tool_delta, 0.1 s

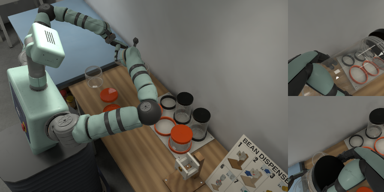R -52 866 1026, -41 45 79, 73 69 -2, 79, tips 12 -7 104, 18 86 105, 3 84 106. L -109 933 1114, 15 59 -79, -88 -28 -38, 71, tips 12 3 104, 18 -81 105, 4 -79 106. Base. Camera 1173, 0 74 67, 100 0 0

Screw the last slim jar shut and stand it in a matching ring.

R498501509500507500485t503548498i499473503m501476498 L500500500500500500485t503453496i499529500m501524497 B500500500
